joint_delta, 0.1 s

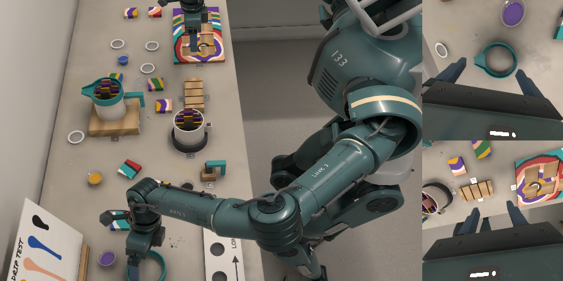R joints 100 49 -98 96 -84 88 -141, 485 -248 986, 0 1 -100, 13 -99 -1, 60. L joints 96 50 -119 78 81 -72 22, 539 419 872, 7 30 -95, -15 -94 -31, 110. Torso joints 392. Base. Camera 345 828 1887, 5 -61 -79, -100 -8 0

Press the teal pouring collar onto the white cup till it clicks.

L498494502491505492404500 B500500500
